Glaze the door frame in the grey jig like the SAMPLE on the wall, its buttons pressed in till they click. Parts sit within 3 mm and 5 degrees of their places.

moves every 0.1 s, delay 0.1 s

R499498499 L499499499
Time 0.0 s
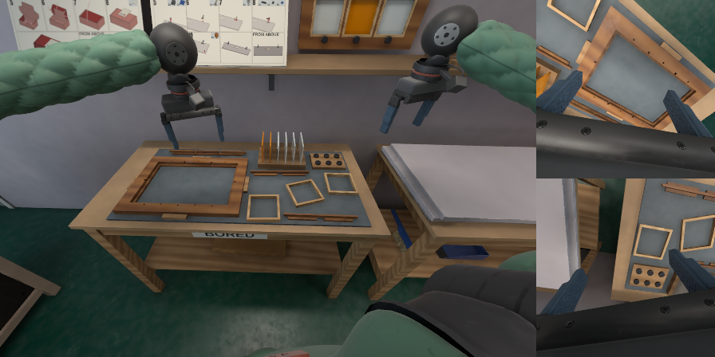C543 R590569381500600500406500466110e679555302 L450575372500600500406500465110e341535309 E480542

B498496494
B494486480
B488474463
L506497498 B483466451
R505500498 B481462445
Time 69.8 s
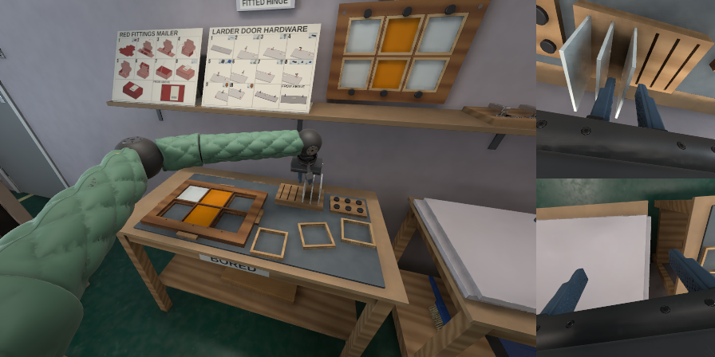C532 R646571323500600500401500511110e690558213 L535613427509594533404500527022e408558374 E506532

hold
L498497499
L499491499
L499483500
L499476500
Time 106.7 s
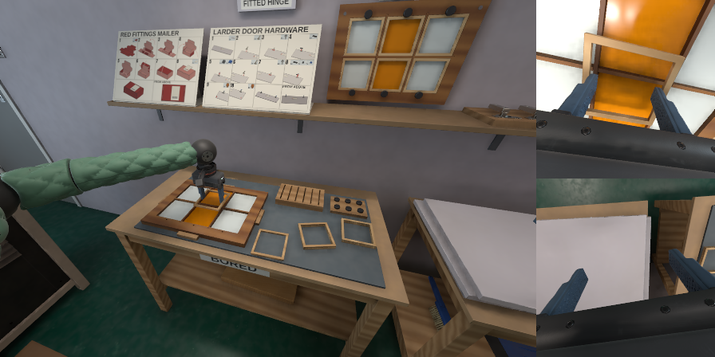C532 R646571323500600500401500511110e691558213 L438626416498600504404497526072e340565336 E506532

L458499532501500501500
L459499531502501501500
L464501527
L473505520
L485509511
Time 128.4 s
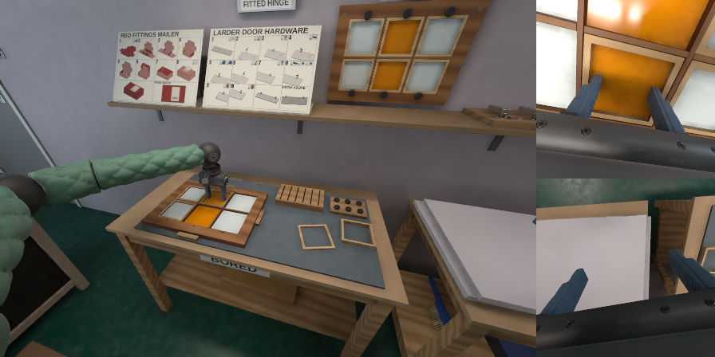C532 R646572323500600500401500511110e691558213 L440635428500600500404500527062e347568343 E506532

L499487499
L504479497
L516477490500498500500
L529482484500497500500e512494511
L539490479500496500500e519496516
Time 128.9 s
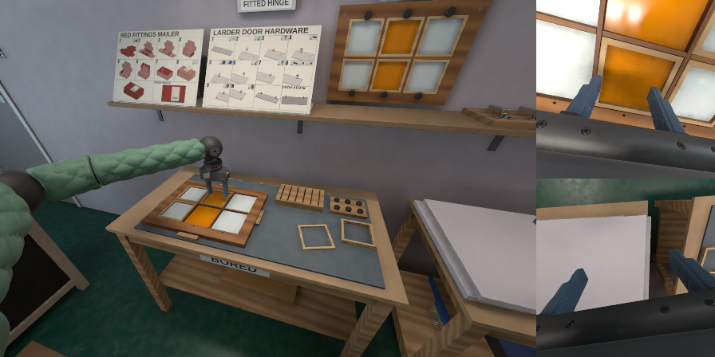C532 R647571323500600500401500511110e691559213 L447626424500600501403500525062e349565345 E506532

L544497476500496500500e521500517
L547500474500495500500
L548501473500495500500
L548499474500495500500
L547500475500495499500
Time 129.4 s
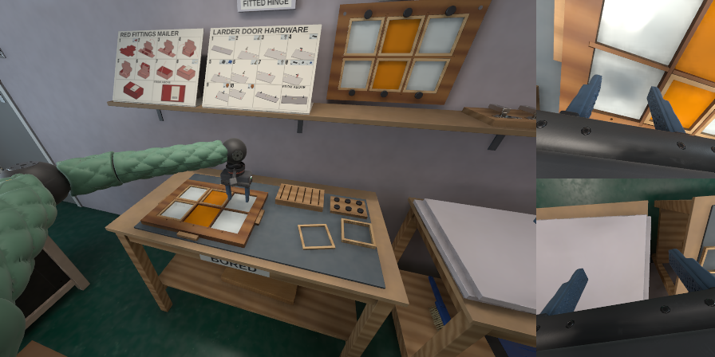C532 R646571323500600500401500511110e691558213 L471626411499600501401499516062e360566353 E506532

L548500474500495499500e532503520
L547500474500496500500
L547499474500496500500
L547500474499495499500
L547500474500495499500e539506518
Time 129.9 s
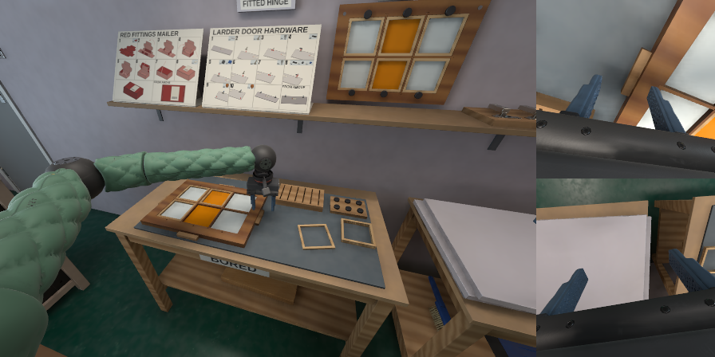C532 R646571323500600500401500511110e691558213 L494627399499600500400499508062e372567361 E506532

L547499475500495500500e541502518
L546499475500495500500
L547500474500496499500
L547501474500496499500
L544502476500496499500e544506512
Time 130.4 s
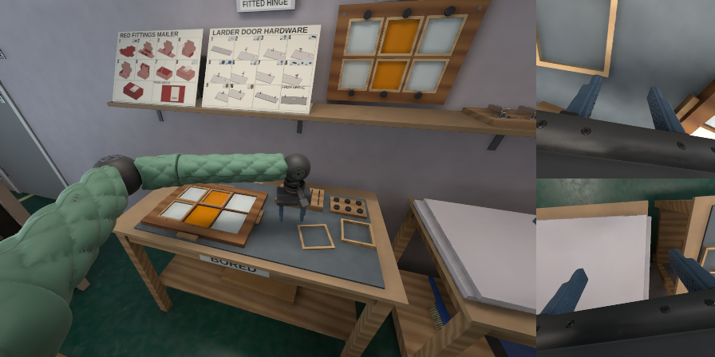C532 R646572323500600500401500511110e690558213 L520628386500600500400500500062e393569369 E506532

L540506478
L531508482500499500500
L521507487
L513504492
L505501497
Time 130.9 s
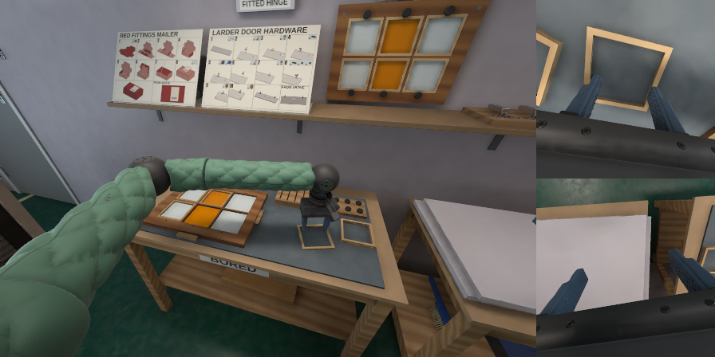C532 R646572323500600500401500511110e690558213 L537631376499600500400499496062e411572374 E506532

hold
hold
L499506499500500499500
L499512499
L498513499
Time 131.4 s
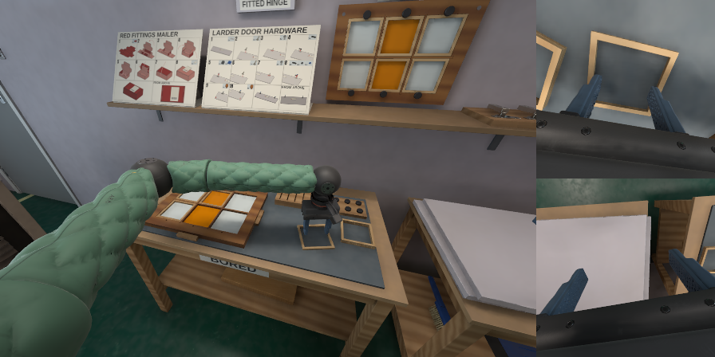C532 R646571323500600500401500511110e690558213 L538634376500600500400500496062e412574374 E506532

L499510499
hold
hold
hold
hold
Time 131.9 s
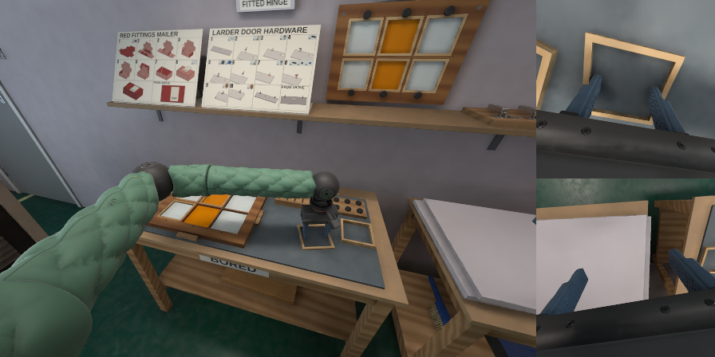C532 R646571323500600500401500511110e690558213 L538637376500600500400500496062e412577373 E506532

L499499500500500499513
hold
hold
hold
L499497499
L499489499500500501500
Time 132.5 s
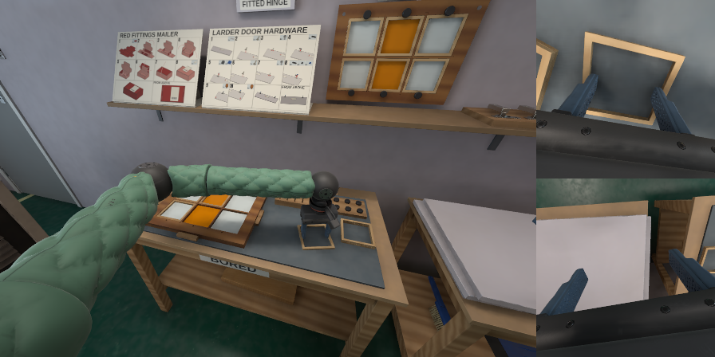C532 R646571323500600500401500511110e690558213 L538638376501600500400501496072e411577373 E506532

L497479500e502489502
L488473502500501500500e494483501
L475475504501502500500
L460483508501503501500
L451492510500504501500
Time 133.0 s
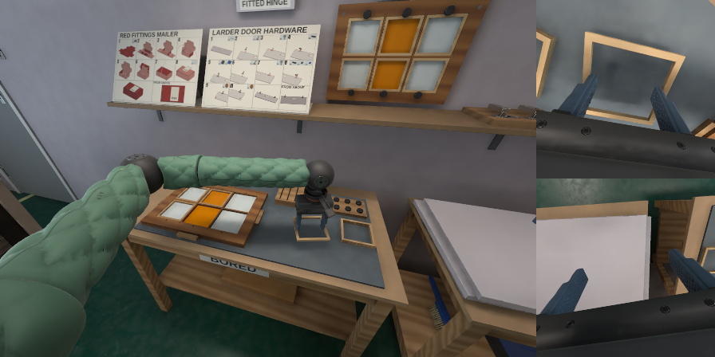C532 R646571323500600500401500511110e690558213 L528627378500600501400500499072e402569372 E506532

L447497512500504501500
L447499512501504501500e455496485
L447499511501505501500e455495483
L447498511501505501500e455495481
L446498511501504501500
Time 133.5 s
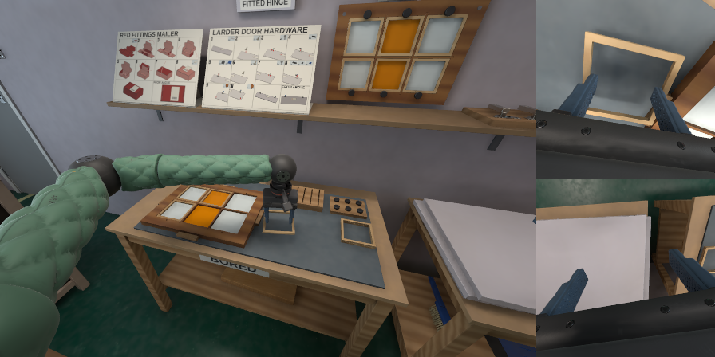C532 R646571323500600500401500511110e691558213 L503627384499600502400499507072e382568365 E506532

L446498512501504501500
L447499511500504501500
L445499512501505501500e461496475
L447499511501505501500e464495475
L446498512501504501500e464496473
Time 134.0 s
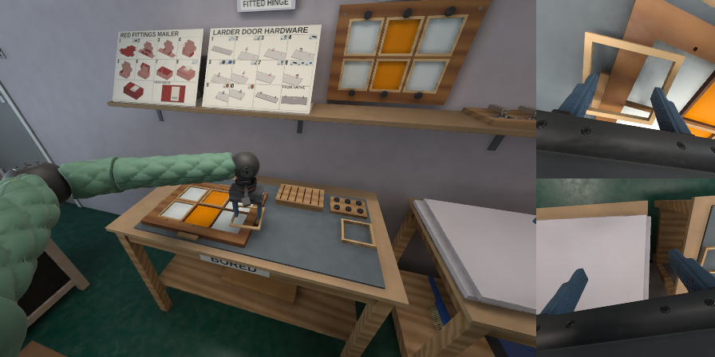C532 R646571323500600500401500511110e691558213 L475626391498600504401497515072e358565352 E506532

L446498511501504501500e468498473
L445499512501504501500e467497471
L447499511501504501500e470496472
L448499511501504501500
L452500510500504501500
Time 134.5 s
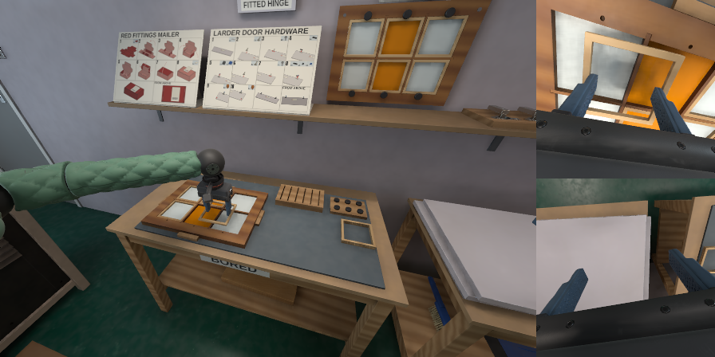C532 R646572323500600500401500511110e691558213 L447626397497600506403496523072e339563336 E506532

L460502509500503500500
L473507506501502500500
L487510502
L496507500
hold
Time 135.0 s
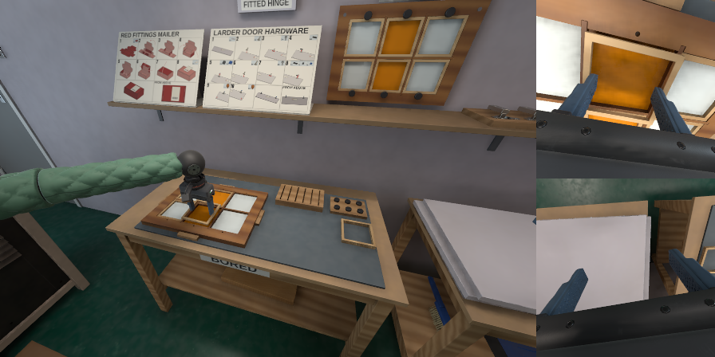C532 R647571323500600500401500511110e691558213 L432630401497600506404495527072e331564326 E506532

hold
L499499499
hold
L499501500500501500500
L500504500
L500505499499500500500
L501503498
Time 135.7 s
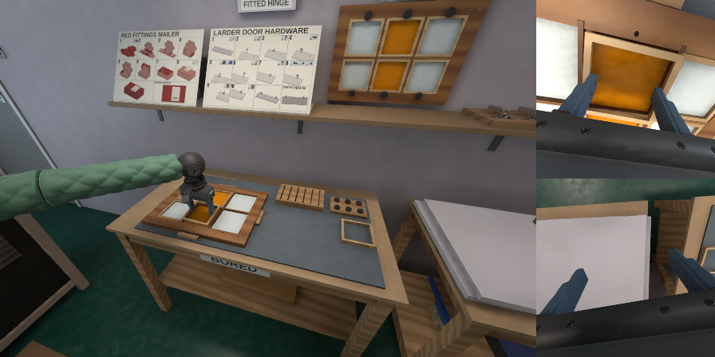C532 R647571323500600500401500511110e691558213 L432631401497600507404495527072e331564326 E506532

L501502496499500499500
L500502497498500498500
L499504498497500498500
L499505499496500498500
L499505499497500498500
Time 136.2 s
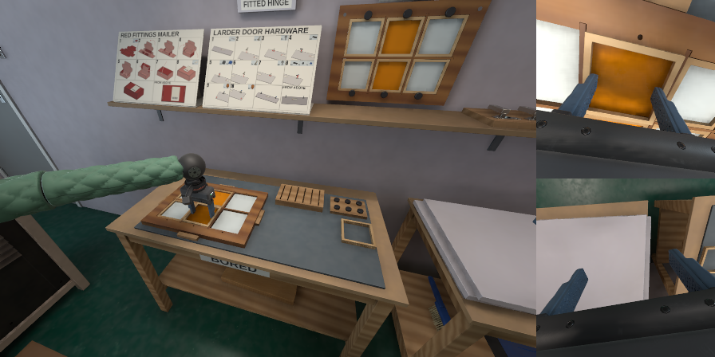C532 R647571323500600500401500511110e691558213 L433633400498600503404498527072e331566326 E506532

L499503500498500499500
L498501500
hold
L499500500500500500500
L499500500
